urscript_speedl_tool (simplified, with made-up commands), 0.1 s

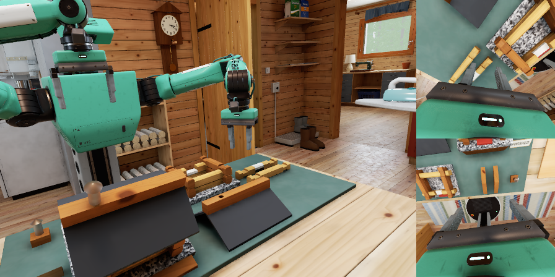R -310 49 647, 0 100 0, -77 0 -63, 110. L 89 246 805, 0 100 0, -91 0 42, 46. Camera 1151, -2 26 97, 100 8 0

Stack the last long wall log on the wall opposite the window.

right: speedl(in_tool([0.000, 0.000, 0.000, 0.00, 0.00, 0.00]), a=5)
right: rq_move(0)
left: speedl(in_tool([-0.112, -0.114, 0.059, 0.01, -0.02, 0.71]), a=5)
left: rq_move(148)
